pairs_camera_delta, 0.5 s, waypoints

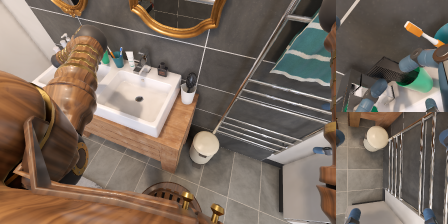R 598 80 522, -24 6 97, 87 -42 24, 195, tips 0 -110 179, 109 0 179, 0 109 179, -109 0 179. L -495 -444 1022, 32 -60 73, 94 27 -20, 35, tips 0 29 163, 116 0 177, 0 -25 164, -116 0 177. Camera 926, 0 -54 -84

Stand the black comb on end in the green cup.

R: position x=+0 y=+0 z=+0 rotation rx=+0.1 ry=+0.0 rz=+0.0 | L: position x=-1 y=+0 z=+0 grip=+21 thumb thumb_x=+0 thumb_y=+10 thumb_z=+6 index index_x=+19 index_y=+0 index_z=-11 middle middle_x=+0 middle_y=-15 middle_z=+6 ring ring_x=-17 ring_y=+0 ring_z=-9
